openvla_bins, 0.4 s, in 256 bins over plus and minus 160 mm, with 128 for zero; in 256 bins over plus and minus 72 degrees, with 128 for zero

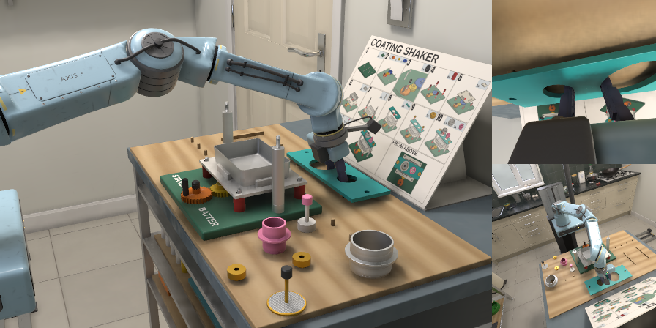R 202 25 1193, 30 83 47, -40 -34 85, 34. Camera 1367, -2 -93 -38

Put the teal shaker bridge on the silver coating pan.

127 118 123 128 128 128 0
